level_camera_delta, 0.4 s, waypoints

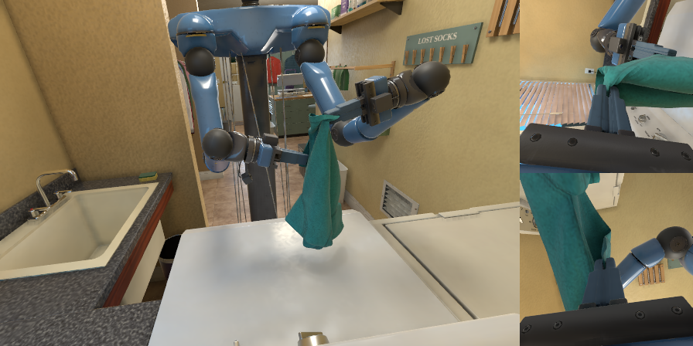R 95 230 599, 95 28 13, -14 2 99, 3. L 155 114 548, -96 27 -8, 27 96 2, 4. Base. Camera 1478, -3 40 91, 100 7 0

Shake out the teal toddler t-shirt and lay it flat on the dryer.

R487491496481509508501 L499497503501479498496 B500500500
